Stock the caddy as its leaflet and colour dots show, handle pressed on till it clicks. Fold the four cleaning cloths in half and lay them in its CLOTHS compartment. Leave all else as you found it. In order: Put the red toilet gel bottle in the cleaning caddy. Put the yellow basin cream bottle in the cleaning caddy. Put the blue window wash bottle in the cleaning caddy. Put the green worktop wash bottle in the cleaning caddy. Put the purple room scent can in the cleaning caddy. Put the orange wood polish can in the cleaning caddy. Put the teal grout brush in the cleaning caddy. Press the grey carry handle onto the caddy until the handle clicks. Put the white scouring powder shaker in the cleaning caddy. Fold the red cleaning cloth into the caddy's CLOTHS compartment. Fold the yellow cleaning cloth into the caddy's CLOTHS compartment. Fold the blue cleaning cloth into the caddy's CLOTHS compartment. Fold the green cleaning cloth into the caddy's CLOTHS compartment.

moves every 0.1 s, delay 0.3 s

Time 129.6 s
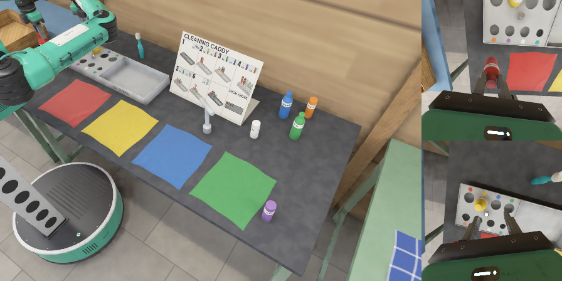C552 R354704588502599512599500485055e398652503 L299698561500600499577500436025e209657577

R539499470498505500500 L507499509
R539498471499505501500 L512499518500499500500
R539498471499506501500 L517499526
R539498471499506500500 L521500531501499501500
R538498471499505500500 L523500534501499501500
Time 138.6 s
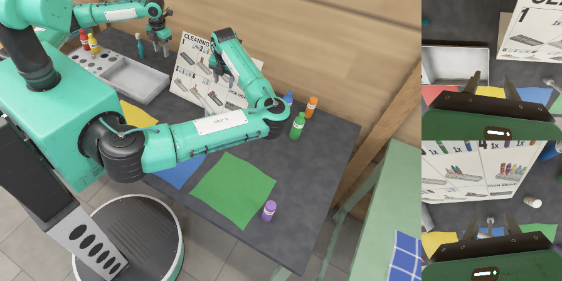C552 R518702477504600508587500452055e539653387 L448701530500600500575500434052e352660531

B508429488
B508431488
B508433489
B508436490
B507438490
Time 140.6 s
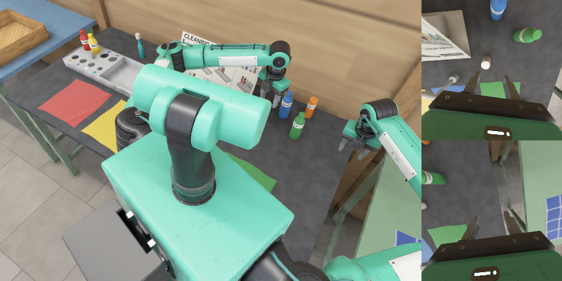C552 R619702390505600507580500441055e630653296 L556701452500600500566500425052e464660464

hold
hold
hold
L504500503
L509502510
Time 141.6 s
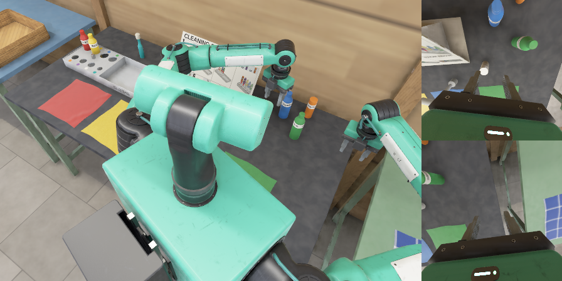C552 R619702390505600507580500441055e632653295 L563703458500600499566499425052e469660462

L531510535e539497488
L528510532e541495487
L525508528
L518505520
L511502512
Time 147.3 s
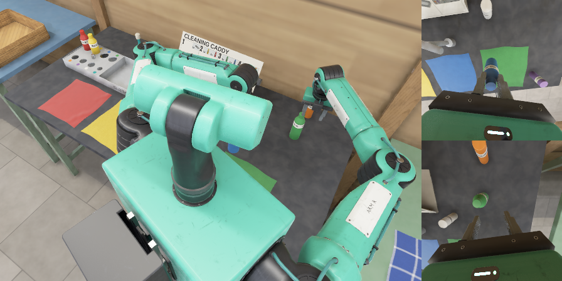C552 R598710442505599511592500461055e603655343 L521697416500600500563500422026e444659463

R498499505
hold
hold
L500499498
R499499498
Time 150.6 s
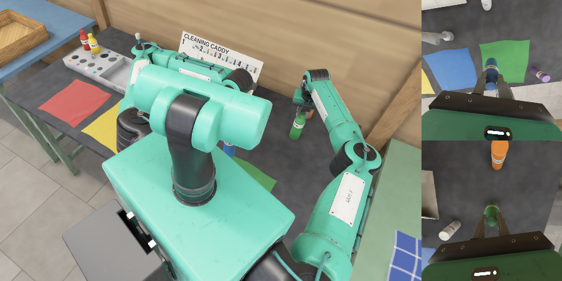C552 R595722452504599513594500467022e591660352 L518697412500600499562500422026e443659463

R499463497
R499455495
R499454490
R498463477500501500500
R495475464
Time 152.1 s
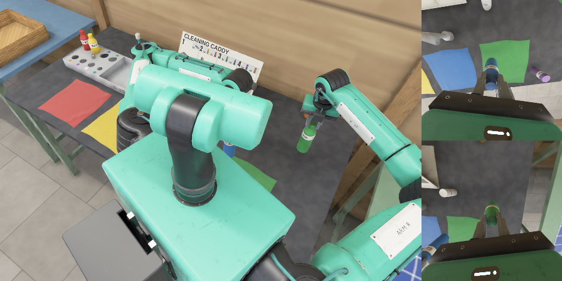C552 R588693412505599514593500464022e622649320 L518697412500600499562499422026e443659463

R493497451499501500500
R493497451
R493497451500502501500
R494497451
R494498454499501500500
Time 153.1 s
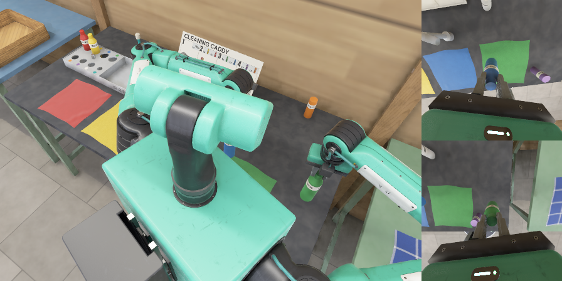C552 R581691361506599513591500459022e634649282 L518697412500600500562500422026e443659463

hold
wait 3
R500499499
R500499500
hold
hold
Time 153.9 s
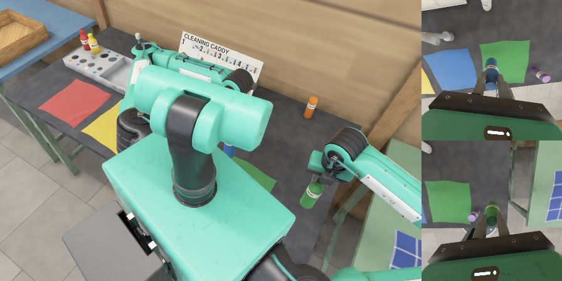C552 R580691356505599512591500459022e634649279 L518697412500600500562500422026e443659463

hold
B500501500
B499505501
B499510502
B498515502
B497521503
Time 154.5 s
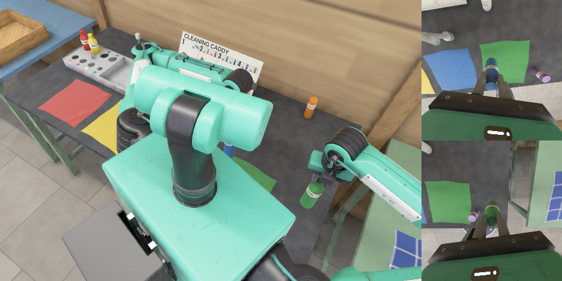C552 R580691357505599513591500459022e634649279 L518697412500600500562500422026e443659463

B497526505
B496531506
B495535506
B495540506
B494544508
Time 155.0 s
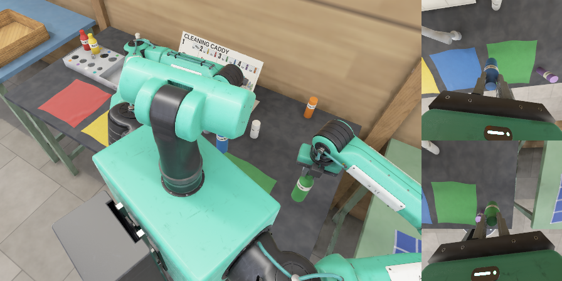C552 R572691364505599513592500460022e627649287 L510697418500600500563500422026e434659469

B493549509
B493553509
B493556509
B492559510
B491562511
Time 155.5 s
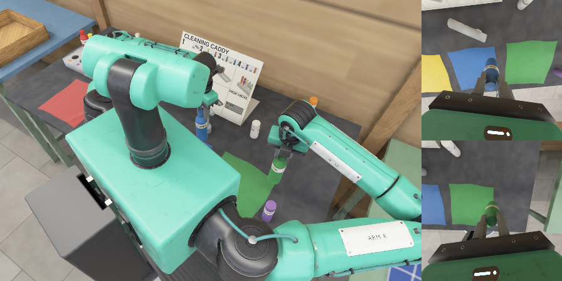C552 R553691382505599513593500463022e610649306 L489697434500600500565500424026e412659483

B491565511
B491567511
B490569512
B490570513
B490571512
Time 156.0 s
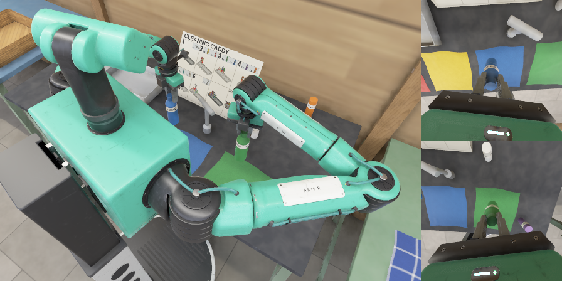C552 R525691406504599513594500466022e585649333 L459697456500600500568500427026e380659502

B490573512
B490573513
B490572513
B490572512
B490572512
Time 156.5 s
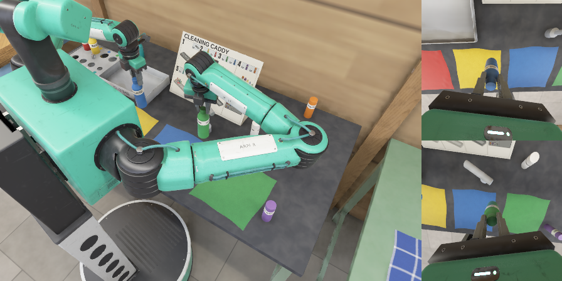C552 R490691434504599513596500471022e553649363 L421697481500600500571500430026e340659522

B490571512
B490569512
B491567512
B491564511
R501499498 B491561510
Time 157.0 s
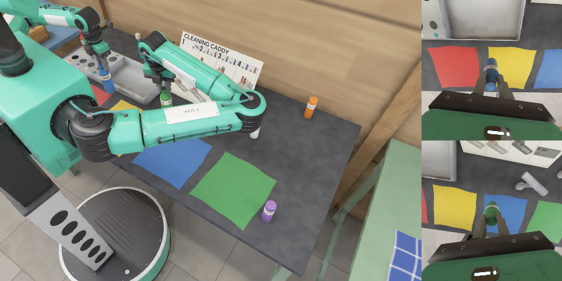C552 R453691460503599513597500475022e520649393 L382697504500600500575500434026e300659541

B492558510
B493556510
B493552509
B493548508
B494544508
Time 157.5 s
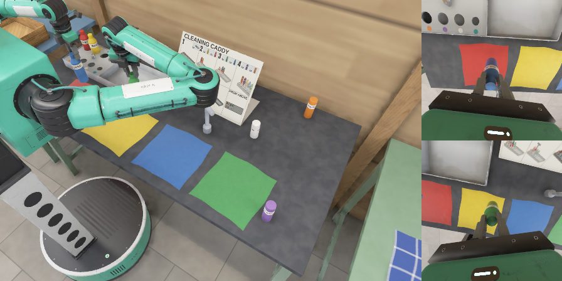C552 R419691481503599513598500479022e489649417 L347697522500600500577500437026e263659556

B495540507
B495535506
B496530505
B497525504
B498520503
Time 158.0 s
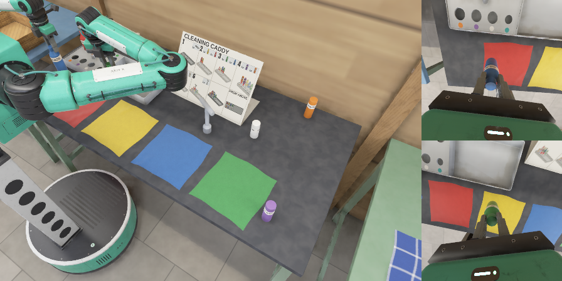C552 R394691497502599513598500482022e466649434 L321697535500600500579500439026e236659567

B498515503
B498509502
B499504501
hold
hold
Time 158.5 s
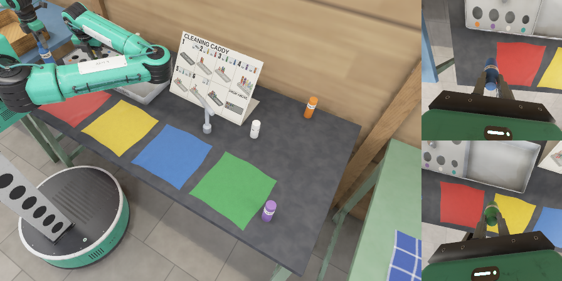C552 R381691504502599513599500484022e454649443 L307697541500600500580500440026e222659571

hold
hold
hold
hold
hold
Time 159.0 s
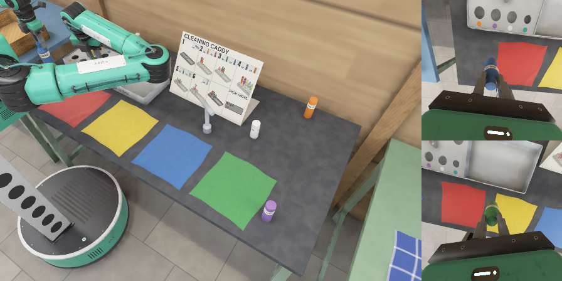C552 R381691504502599513599500484022e453649443 L307697541500600500580500441026e220659572

R499500504
R497500512
R495501522
R493502531500501500500
R492503538
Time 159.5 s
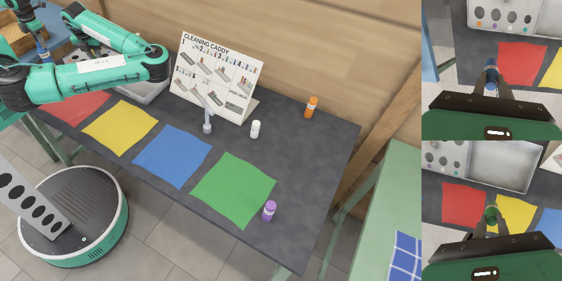C552 R380691506502599513599500484022e453650444 L306697541500600500580500441026e220659572

R492504542501501500500
R492504544501501499500
R491504543501501499500
R491503543501501500500
R492503543501501500500
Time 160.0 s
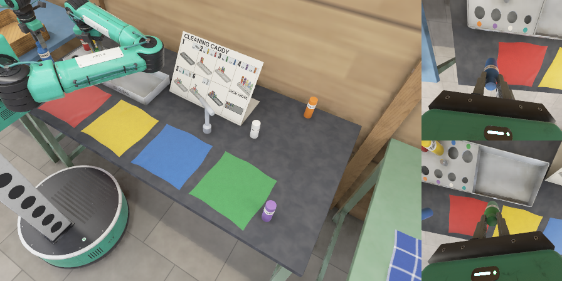C552 R377693526502599513598500483022e447651458 L306697542500600500580500441026e221659572

R492503544
R491503544501501500500
R492503544
R492503543501501499500
R492503543
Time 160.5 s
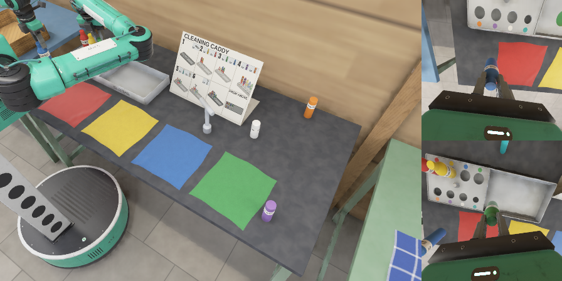C552 R373696551503599513598500481022e435651475 L306697541500600500580500441026e221659572

R492504542501501500500
R494511533
R496518521501501500500
R499517510
R501513501
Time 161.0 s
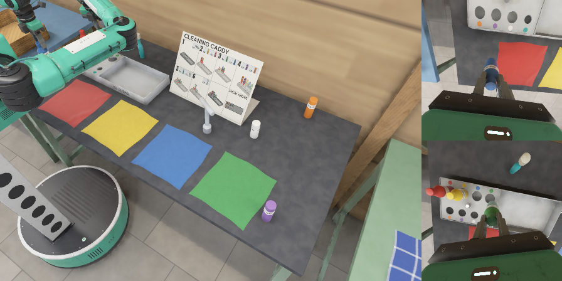C552 R369700575503599513598500479022e419651490 L306697542500600500580500441026e221659572

R501506498
hold
hold
hold
hold
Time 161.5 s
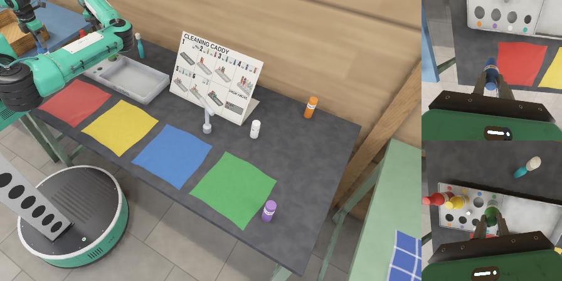C552 R368707580503599513598500478022e414655493 L306697541500600500580500441026e221659572

hold
R501498498
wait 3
R501501499
R502503499
R501504498
R501504498
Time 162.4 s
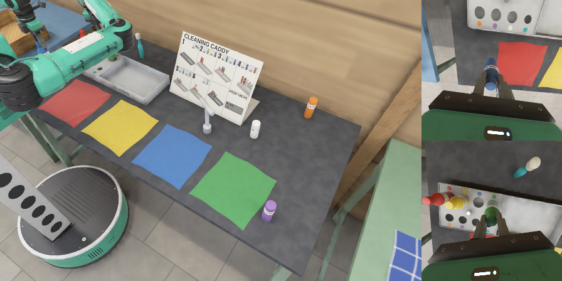C552 R368707580503599513598500478022e414654493 L306697542500600500580500441026e221659572

R500504498
R500504498
R500504498
R500505499
R500507499
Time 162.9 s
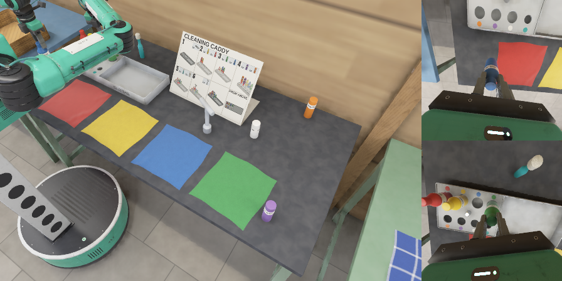C552 R369710580503599513598500478022e414656492 L306697542500600500580500441026e221659572

R500510498
R501511498
R501511498
R500510498
R500509498
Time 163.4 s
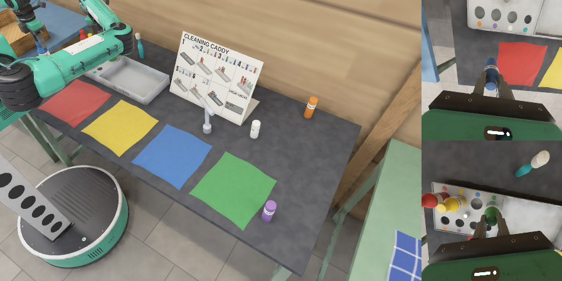C552 R369715580503599513598500478022e414658492 L306697542500600500580500441026e221659572

R500506498
R500503499
R500501499
hold
hold
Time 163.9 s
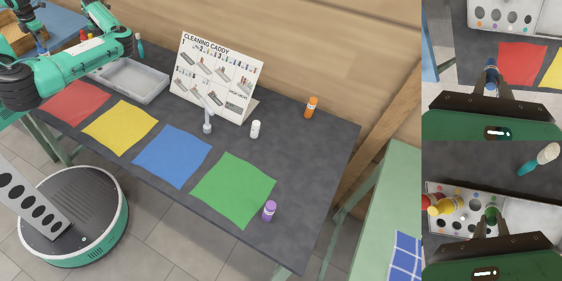C552 R369721580503599513598500478022e413661492 L306697542500600500580500441026e221659572

R501501498500500500539
R501502498
hold
R500499499
hold
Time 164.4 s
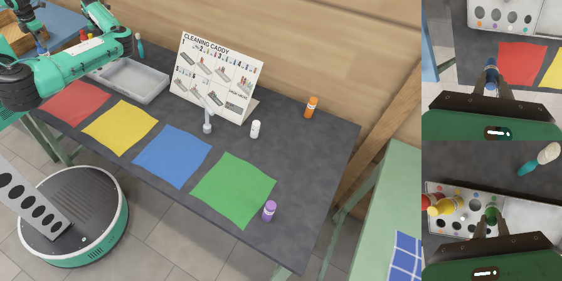C552 R369721580503599513598499478033e413661492 L306697541500600500580500441026e221659572

hold
hold
R500493498
R500485498
R501473498
R503465497
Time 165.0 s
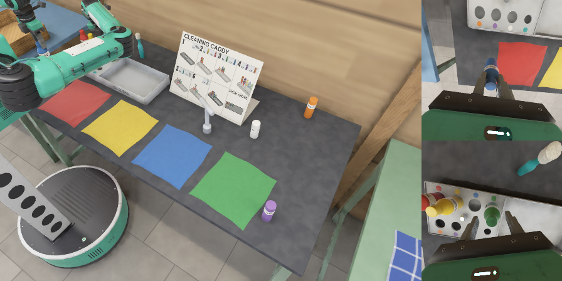C552 R369721580503599513598499478061e413661492 L306697541500600500580500441026e221659572

R511466489501501500500
R521472479501503500500
R530484471501504500500
R534494467501504500500
R535498465500504500500e533505469
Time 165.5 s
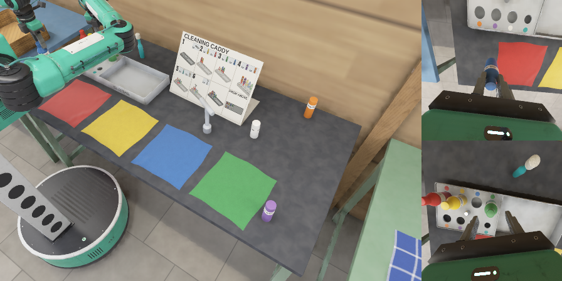C552 R370708578504599514598499478061e417654491 L306697542500600500580500441026e221659572

R535499465500505500500 L501499499
R536499465501505500500 L504499503
R536498465501505499500 L510498507
R536498465501505499500 L519498514
R536499465501505500500 L527499521500499501500
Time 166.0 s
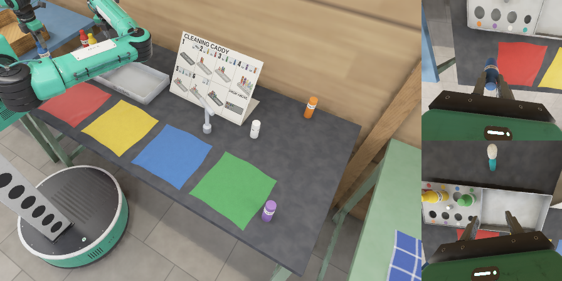C552 R388703560505599515595500470061e435654474 L306697541500600500580500441026e221659572

R536499465501504500500 L533500526
R536499466500504500500 L536499529500499500500
R535498466500505500500 L537499530500499500500
R535498465501505500500 L537499530
R535498465501504499500 L536499530501499500500e533496506
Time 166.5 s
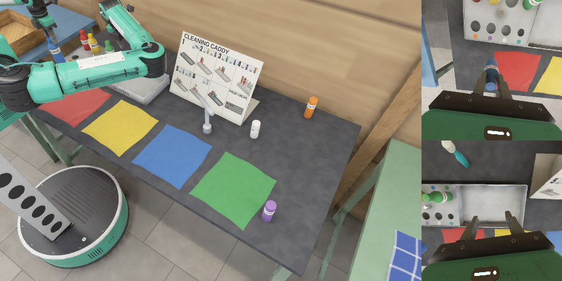C552 R407703541508598518592500461061e450653452 L318697551499600499581500441026e231661575

R535498465501504499500 L535499530501498500500
R535498466501505500500 L533500533
R535498466501505500500 L531501536
R534498466501505499500 L528502538500500500500
R534498466501505499500 L524504538
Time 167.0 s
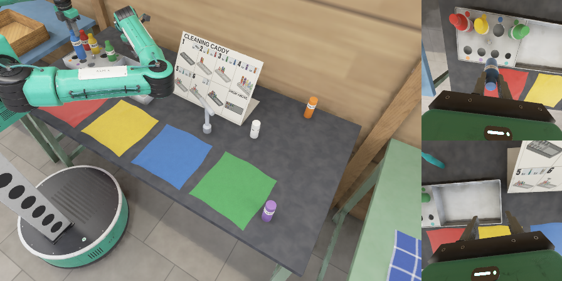C552 R427702522510598519589500454061e457653427 L339698568498600499582501443026e249660578

R532498469501504500500 L518512530
R527498473501503500500 L511520520
R519498480500503499500 L504521510
R512498487500502499500 L500515502
R505498494 L498507500
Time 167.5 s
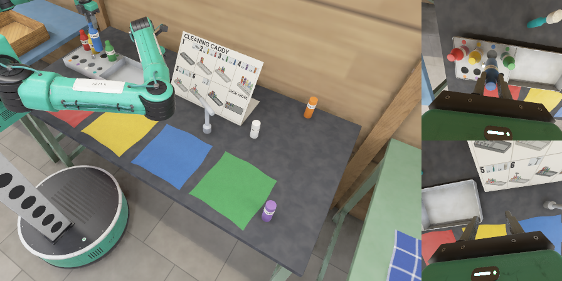C552 R446702504512597520584501446061e459651402 L354701587498600498582501443026e264660577

R500499498 L498501500
hold
hold
hold
hold
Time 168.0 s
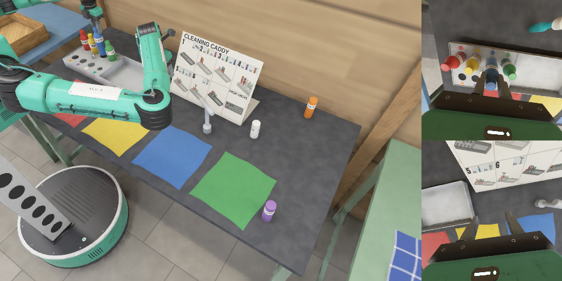C552 R452701497514597520583500444061e458651394 L356708589498600499582501443026e265664577

R498498500 L498498500
R497498501 L497498500
hold
L498499500
R499499499 Le502497500
hold
L499499499
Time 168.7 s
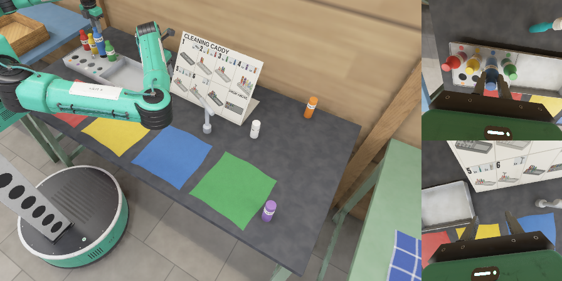C552 R451701498514597520583500444061e458651395 L355708590498600499582501443026e265664577

L499503499
L500505500
L499505500
L499504499
L498504499
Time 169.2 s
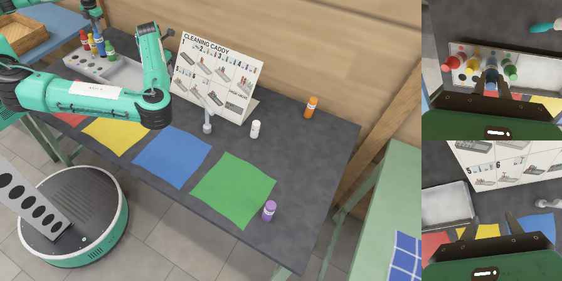C552 R452701498514597520583500444061e458650395 L356709590498600499583501444026e264663577

L498504499
L498505500
L499506500
L499508499
L499509499
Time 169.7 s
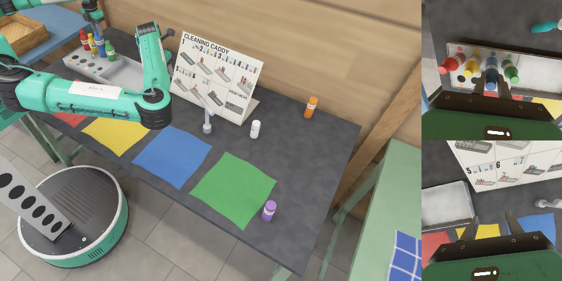C552 R452701498514597520583500444061e458650395 L356712590498600499582501443026e264665576

L499510499
L499511499
L498510499
L499508500
L499505500
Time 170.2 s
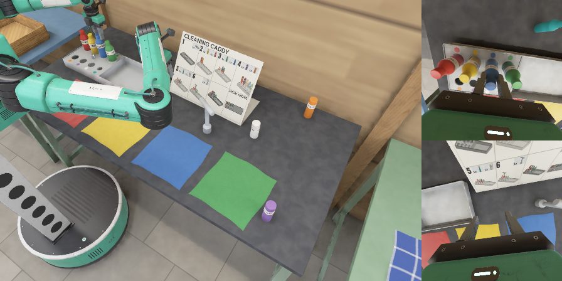C552 R452701498514597520583500444061e458650395 L356718590498600499582501443026e264667576

L499503499
hold
hold
L498500500500500500522
hold
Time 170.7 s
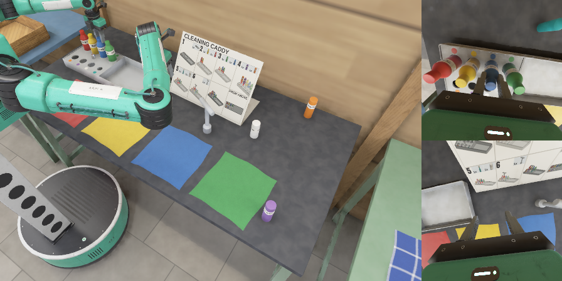C552 R452701498514597520583500444061e458650395 L356722590498600499583501444026e264669575

hold
hold
L499499499
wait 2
L499494500
L499486500
L499476499
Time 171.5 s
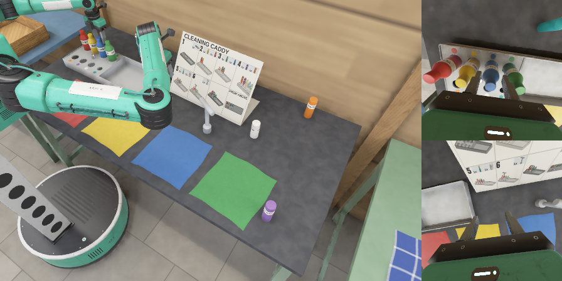C552 R452701498514597520583500444061e458650395 L356722590498600499583501444048e264669575

L498468497e501484504
L497468487500503500500
L495473476500506500500
L493483466500508499500
L491492460500509499500
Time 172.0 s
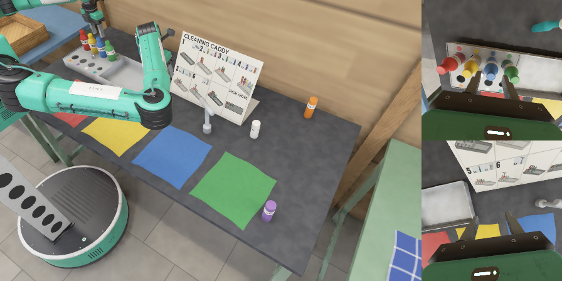C552 R452702498514597520583500444061e458651395 L355711589498600499582501443048e264665576

L490497457500509500500
L491497456500510500500
L492498456499510500500e499500500
L491498457499510500500
L491497457500510499500
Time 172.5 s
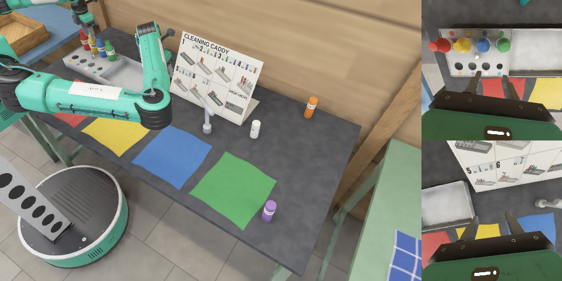C552 R451701498514597520583500444061e458651395 L351705569499600500572501431048e260664577

L491497457500510499500
L492497460499509500500
L493498465499508500500
L494499475500506500500
L496499484500503500500
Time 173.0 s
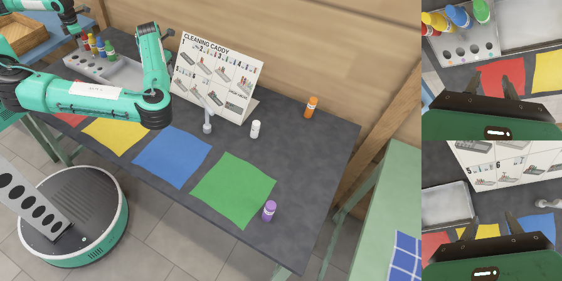C552 R451701498514597520583500444061e458651395 L346704545500600501557501418048e260665577

L497499492
hold
hold
L499499500
hold
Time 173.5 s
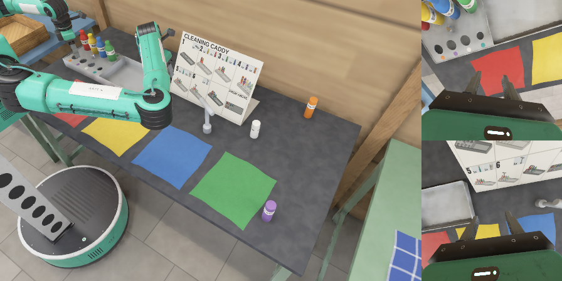C552 R452701498514597520583500444061e458651395 L344703536500600501551501414048e263666576

L499499499500501500500
B500499500
B500495501
B499489502
L500499499 B498483502
B498478503
B498473504
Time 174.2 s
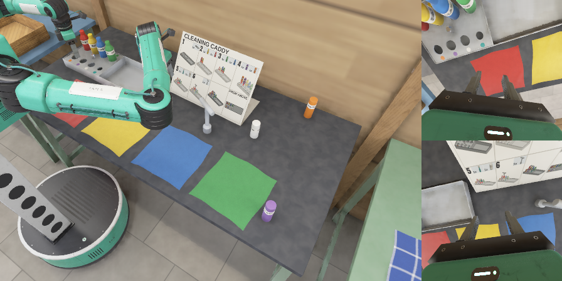C552 R452701497514597520583500444061e459651395 L345703535500600500551500414048e264666576

B497467505
B497462505
B497457506
B496453506
B496448507
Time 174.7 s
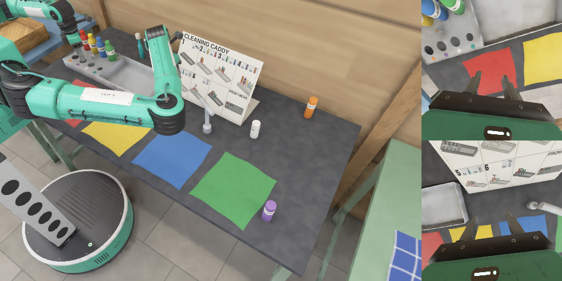C552 R461701491514597520583500445061e470651388 L354703528500600500552500415048e272666567

B496445508
B495441508
B495438508
B495435509
B495432510
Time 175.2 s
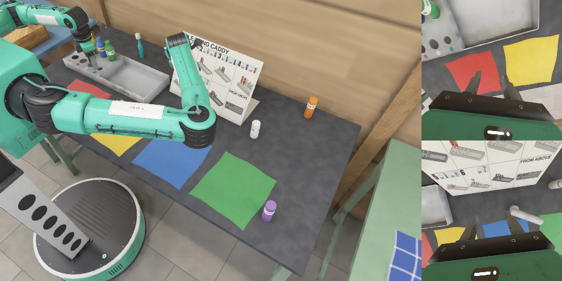C552 R481701479513597521585500447061e492651377 L372703512500600500554500416048e290666550

B495430510
B494429509
B494429510
B495428510
B495427510
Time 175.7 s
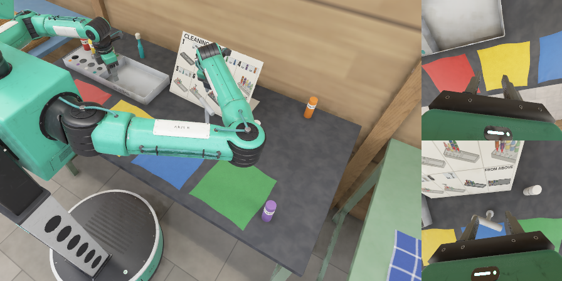C552 R508701463512597521587500450061e523651361 L399703493500600500557500418048e314666527

B494428510
B494428510
B495429510
B495431510
B495433509
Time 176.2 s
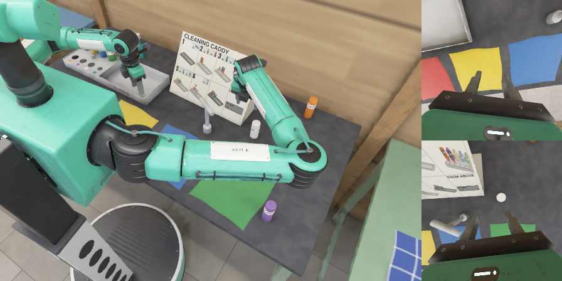C552 R539702447511597522588500453061e557651345 L428703472500600500560500420048e342666503

B495436509
B495439508
B495442508
B496445508
B496449507
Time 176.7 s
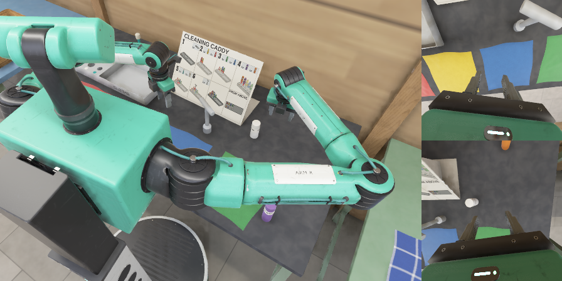C552 R568701432510597522590500457061e590651332 L456703454500600500563501422048e369666482

B496454506
B496459506
B497463505
B498468504
B498474504
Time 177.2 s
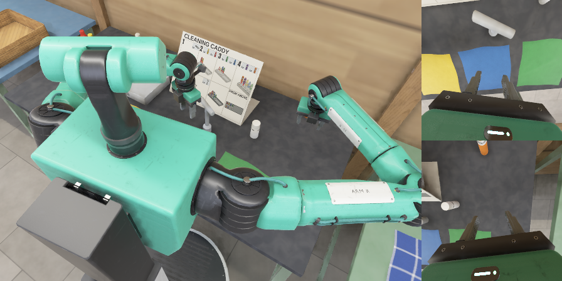C552 R591702422510597522591500459061e615651322 L479703440500600500565501424048e391666466

B498479503
B499484502
B499490501
hold
hold
